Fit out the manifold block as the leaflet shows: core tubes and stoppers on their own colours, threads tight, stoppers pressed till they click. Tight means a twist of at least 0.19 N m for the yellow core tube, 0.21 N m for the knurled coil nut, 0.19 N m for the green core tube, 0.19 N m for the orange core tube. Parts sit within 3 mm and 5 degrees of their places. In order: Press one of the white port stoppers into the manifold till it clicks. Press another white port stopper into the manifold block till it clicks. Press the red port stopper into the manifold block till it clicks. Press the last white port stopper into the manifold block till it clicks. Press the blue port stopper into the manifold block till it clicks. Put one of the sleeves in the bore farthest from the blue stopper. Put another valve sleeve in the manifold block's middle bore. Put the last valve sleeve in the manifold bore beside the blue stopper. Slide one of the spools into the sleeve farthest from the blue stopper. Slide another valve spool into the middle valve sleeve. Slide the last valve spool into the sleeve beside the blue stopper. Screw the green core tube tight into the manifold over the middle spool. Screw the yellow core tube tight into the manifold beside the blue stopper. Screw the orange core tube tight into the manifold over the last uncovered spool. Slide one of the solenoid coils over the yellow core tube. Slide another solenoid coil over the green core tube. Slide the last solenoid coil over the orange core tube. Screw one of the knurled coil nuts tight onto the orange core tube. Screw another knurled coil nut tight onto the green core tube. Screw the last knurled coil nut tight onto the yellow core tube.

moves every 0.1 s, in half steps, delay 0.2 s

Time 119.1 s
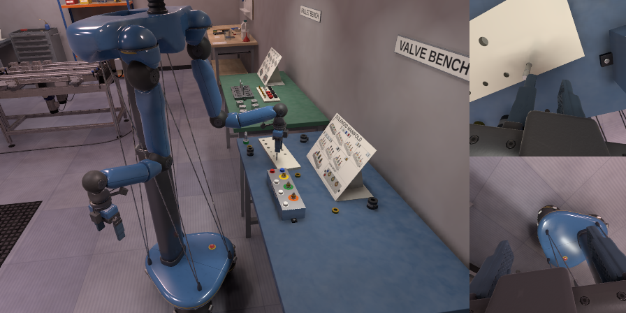C531 R383702453500600500412500547094e420666520 L555713616500600499464499407030e476665618

L500508516
hold
hold
hold
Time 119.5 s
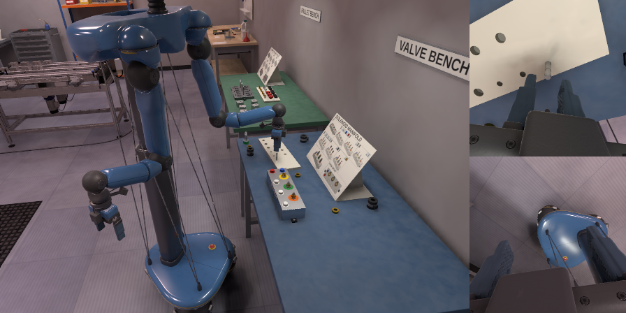C531 R383702453500600500412500547094e420666520 L555716623500600500464500407030e475665620

hold
hold
L498506500
L498516500
L498528500
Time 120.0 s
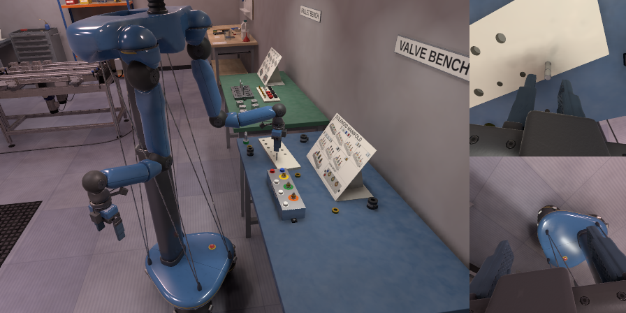C531 R383702452500600500412500547094e420666520 L555716623500600500464500407030e475665619

L500534500
L500528500
L500518500
hold
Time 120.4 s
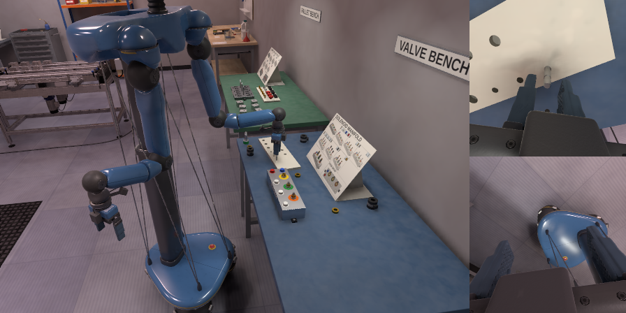C531 R383702452500600500412500547094e420666520 L555722623500600500464500407030e475665619

L500502500
hold
hold
L500498500500500500470
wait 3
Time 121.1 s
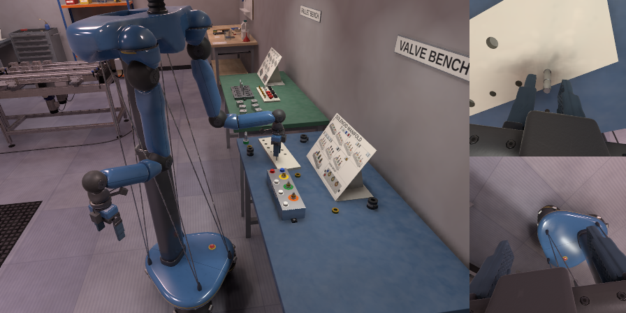C531 R383702452500600500412500547094e420666520 L555724623500600500464500407030e475665619

hold
hold
L500498500
L500482500
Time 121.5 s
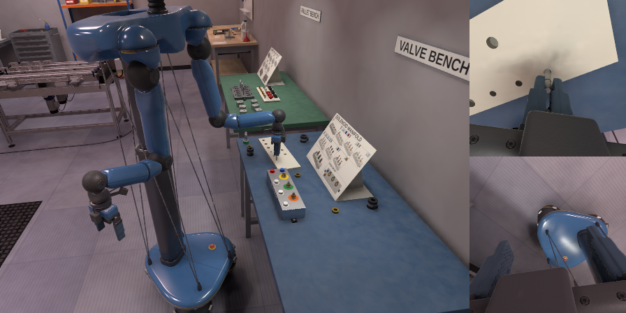C531 R383702452500600500412500547094e420666520 L555724623500600500464500407009e475665619

L500466500
L498456500
L498456500
L500472500
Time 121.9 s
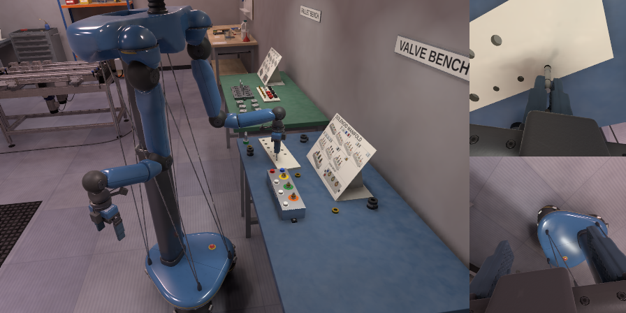C531 R383702452500600500412500547094e420666520 L555719623500600500464500407009e475665619

hold
hold
hold
L502490488
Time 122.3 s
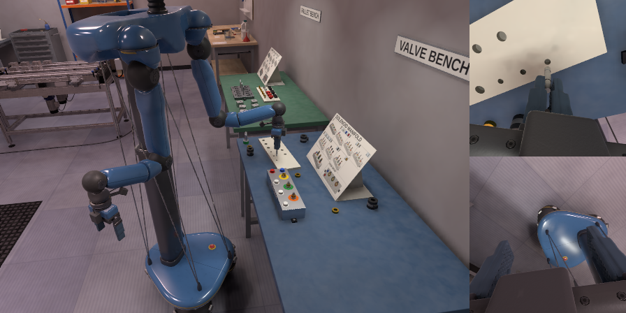C531 R383702452500600500412500547094e420666520 L554714623500600500464500407009e475665619

L502480472
R500500500 L500474450
L501472428
L503470412
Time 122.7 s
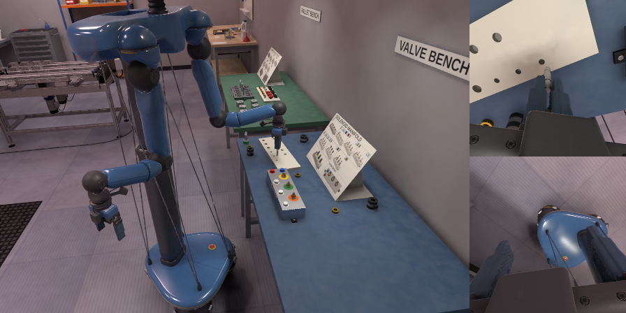C531 R383702453500600500412500547094e420666520 L555711618500600500464500407009e476665619

L504470404
L505472402
L505476402
L505484402
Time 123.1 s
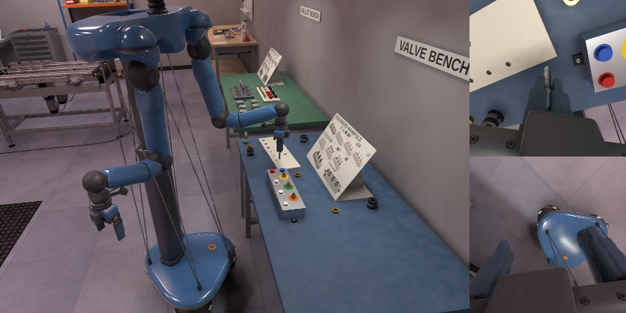C531 R383702452500600500412500547094e420666520 L555705599500600501464501407009e478664615

L502490404
L504496410
L504504420
L501508442
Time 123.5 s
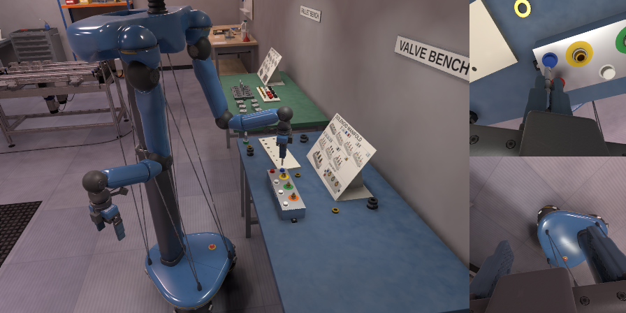C531 R383702453500600500412500547094e420666520 L556702577500600501464501407009e484662608

L501508464
L500504484
hold
hold
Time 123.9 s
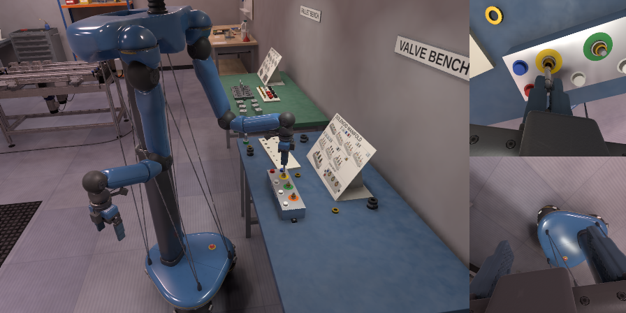C531 R384702452500600500412500547094e420666520 L557703565500600500464500407009e488660603

L500500502
hold
hold
L502500502
L502502502
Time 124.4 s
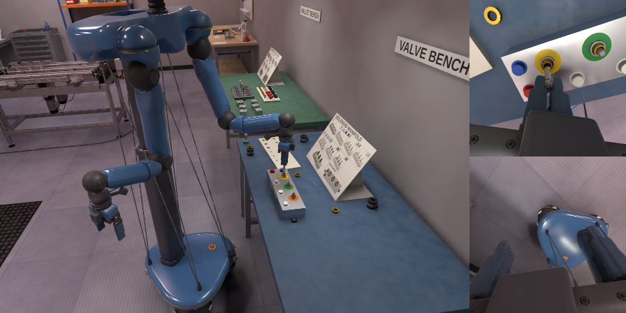C531 R383702453500600500412500547094e420666520 L557703565500600500464500407009e488660603

L500504500
L498514500
L498524500
L500532500
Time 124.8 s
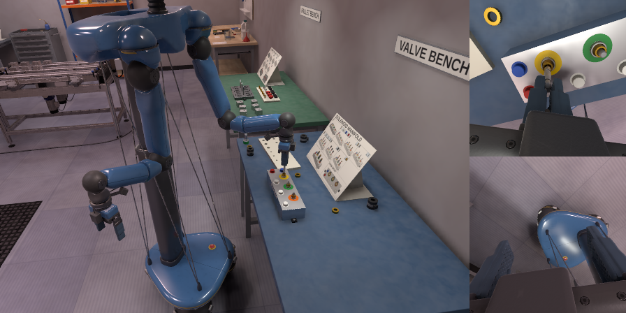C531 R383702453500600500412500547094e420666520 L557704566500600500464500407009e488660603

L500534500
L500530500
L500522500
L500516502
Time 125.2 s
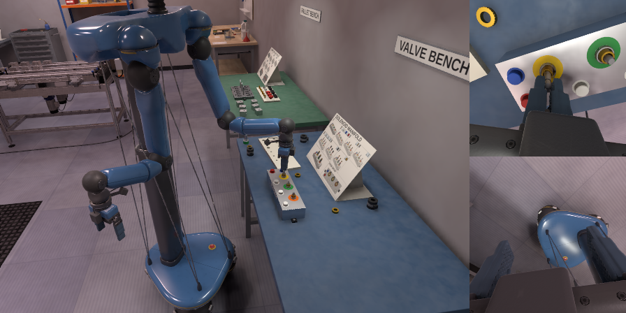C531 R383702452500600500412500547094e420666520 L557711566500600500464500407009e487660603

L500512502
L498506500
hold
L500500500
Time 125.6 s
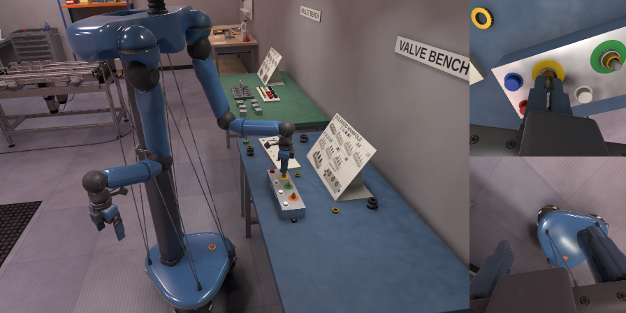C531 R383702453500600500412500547094e420666520 L557715566500600500464500407009e487660604

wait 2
L500504500
L500510500
L500512500
L500508500
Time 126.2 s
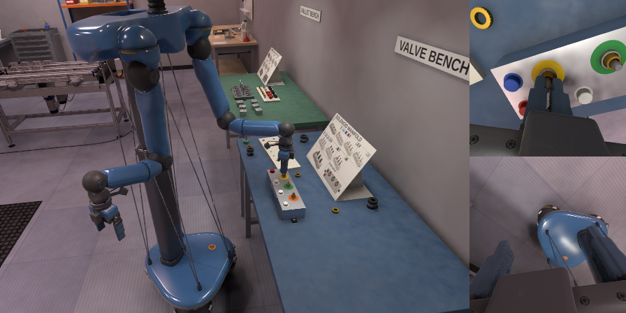C531 R383702453500600500412500547094e420666520 L557716566500600500464500407009e487661604

L500504500
hold
hold
L500502500500500500540
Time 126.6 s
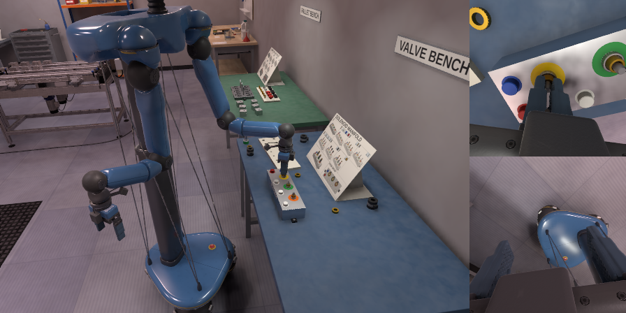C531 R383702453500600500412500547094e420666520 L557717566500600500464500407009e487660604

L500502500500500500540
L500502500500500500540
L500502500500500500540
L500502500500500500537
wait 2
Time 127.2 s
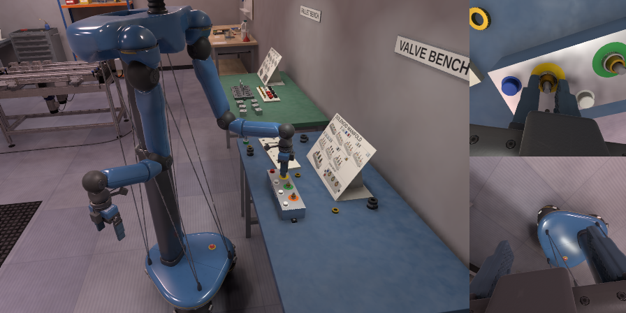C531 R383702453500600500412500547094e420666520 L557718566500600500464500407030e487661604

hold
L498488502
L500470502
L497456506500496500500
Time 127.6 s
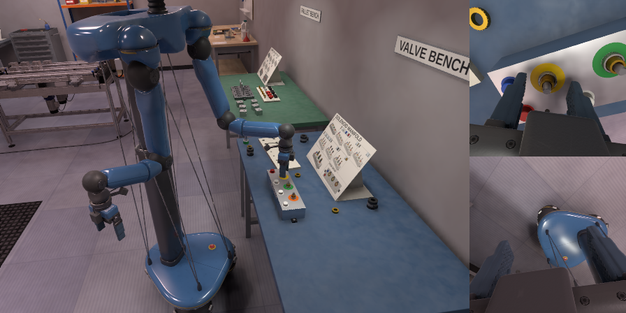C531 R383702453500600500412500547094e420666520 L557718566500600500464500407053e487661604

L494450517500488500500
L485454538500476502500
L476464559500462502500
L470476577500452500500
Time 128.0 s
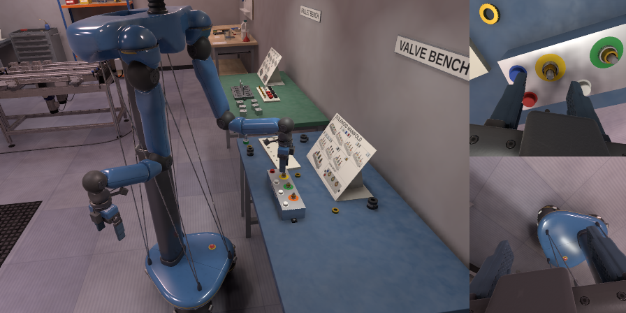C531 R384702452500600500412500547094e420666520 L556709567500600500468500405053e486661604

L466486588500444500500
L466492594500440500500
L464498594502438500500
L464504594502438502500
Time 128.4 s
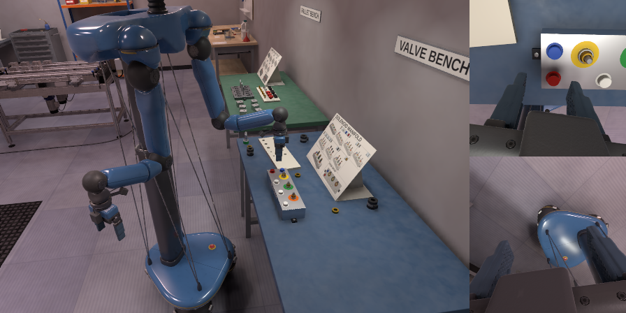C531 R383702453500600500412500547094e420666520 L550703583500600499502499400053e478664612

L464506594500438500500
L464508594502440500500
L464510594502440500500
L464512594502438500500
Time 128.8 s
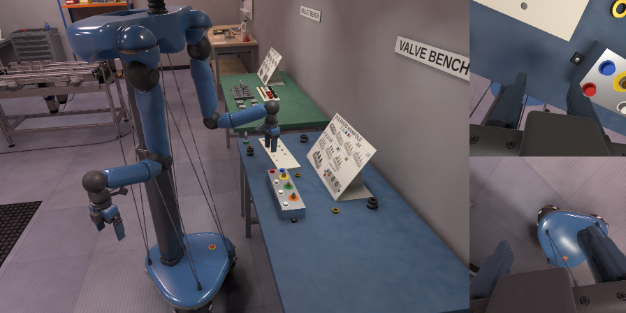C531 R383702453500600500412500547094e420666520 L543703602500600499542499409053e466666618

L464514594502438500500
L464514594500440500500
L466514594500440500500
L465516596502438500500
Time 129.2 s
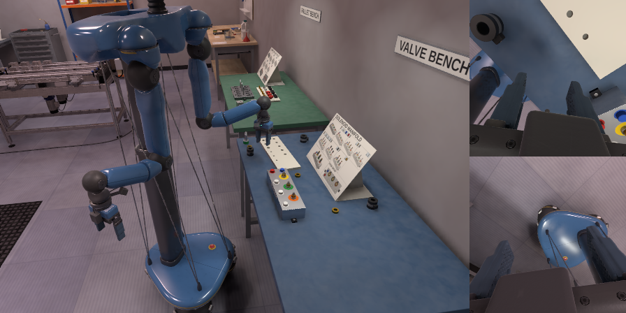C531 R383702453500600500412500547094e420666520 L534706625500600500582500443053e457666619

L464516594502438502500
L464516594502440502500
L465514596502440500500
L465514596502438500500
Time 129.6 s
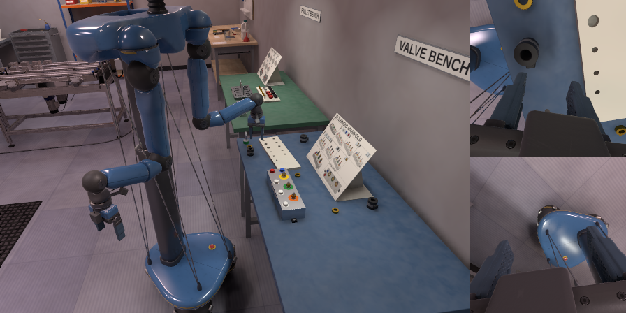C531 R383702453500600500412500547094e420666520 L526709646500600499599500487053e454666617

L463514596502438500500
L466514592502442500500
L469512585502446502500
L475510567502458502500
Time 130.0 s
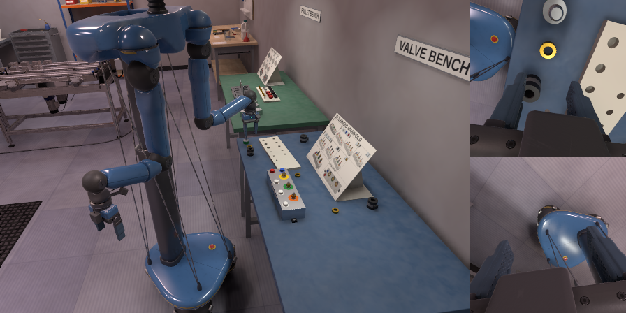C531 R383702453500600500412500547094e420666520 L518712667501600499594500533053e457666617

L484508546502472500500
L492504527502484500500
hold
L500500502
